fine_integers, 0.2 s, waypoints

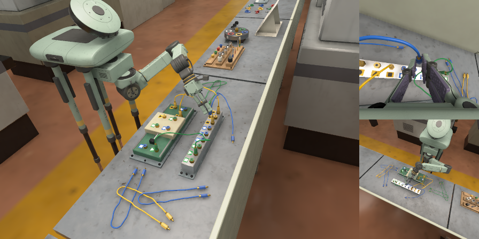R 747 -86 199, 63 -26 -73, 7 -92 38, 13. Base. Camera 1076 -945 893, -38 68 -63, 90 42 -9
74734,-8639,19899,26253,2723,9106,1264,0,0,0

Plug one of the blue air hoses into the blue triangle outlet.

73834,-9967,19192,27038,824,10132,35,-13,21,-7
